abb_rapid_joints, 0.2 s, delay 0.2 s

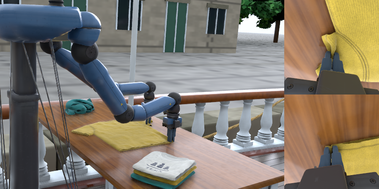R joints -4 30 74 0 -104 95, 609 -176 15, 0 0 -100, -100 1 0, 7. L joints -6 45 48 0 -92 -116, 680 151 15, 1 0 -100, -85 53 -1, 7. Torso joints 625. Base. Camera -525 -1586 612, 54 82 -20, 84 -54 6
T_ROB_R: MoveAbsJ [-4.2,30.2,74.1,0.2,-104.4,94.7], vmax, fine, tool0;
T_ROB_R: g_MoveTo 6.9;
T_ROB_L: MoveAbsJ [-6.1,45.0,47.7,0.1,-92.3,-115.6], vmax, fine, tool0;
T_ROB_L: g_MoveTo 6.7;
Set_torso [625.5];
Set_base [0.0,0.0,0.0];

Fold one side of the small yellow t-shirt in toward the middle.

T_ROB_R: MoveAbsJ [-4.3,29.7,74.5,0.2,-104.2,94.8], vmax, fine, tool0;
T_ROB_R: g_MoveTo 1.9;
T_ROB_L: MoveAbsJ [-6.0,44.6,47.8,0.0,-92.3,-115.6], vmax, fine, tool0;
T_ROB_L: g_MoveTo 7.8;
Set_base [-0.1,0.1,0.0];
